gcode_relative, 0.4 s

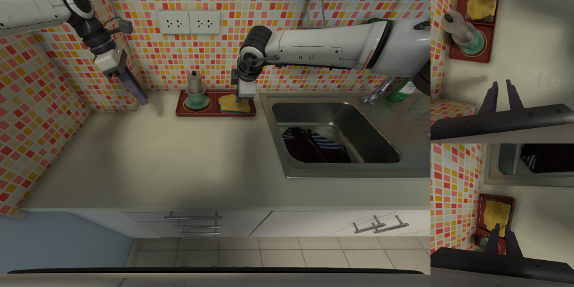R 669 -92 121, 53 0 -85, -85 -1 -53, 16. L 619 255 150, 6 -24 -97, -96 -27 0, 24. Base. Head 0 50. Camera 147 0 469, 64 0 -77, 0 -100 0

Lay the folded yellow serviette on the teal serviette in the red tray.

T1 G91 G1 X-5.7 Y-4.2 Z3.2 A0.0 B0.0 C0.0 S55.7
T2 G91 G1 X-3.5 Y0.5 Z1.5 A0.0 B0.0 C0.0 S64.0
